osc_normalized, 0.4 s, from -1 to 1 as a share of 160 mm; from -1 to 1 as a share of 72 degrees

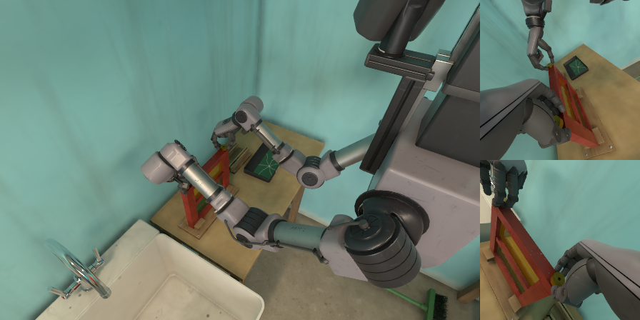R 625 -122 1068, 0 0 -100, 92 40 0, 25, tips 13 29 123, 22 70 126, 5 68 125, -11 40 64, -27 38 57. L 608 123 1067, 0 0 -100, -18 98 0, 31, tips 15 -24 125, 22 -68 125, 5 -71 125, -11 -40 66, -27 -37 59. Base. Camera 130 548 1828, 37 -60 -71, -84 -54 1

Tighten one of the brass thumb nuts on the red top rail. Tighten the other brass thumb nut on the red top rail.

[0.000, 0.000, 0.000, 0.000, 0.000, 0.000, 0.54, 0.000, 0.000, 0.000, 0.000, 0.000, 0.000, 0.000, 0.000, 0.000, 0.000, 0.000, 0.000, 0.000, 0.000, 0.000, 0.070, 0.028, -0.001, 0.000, 0.001, 0.233, 0.38, 0.000, 0.000, 0.000, 0.000, 0.000, 0.000, 0.000, -0.002, 0.004, 0.000, 0.000, 0.000, 0.000, 0.000, 0.000, 0.000, 0.000, 0.000]
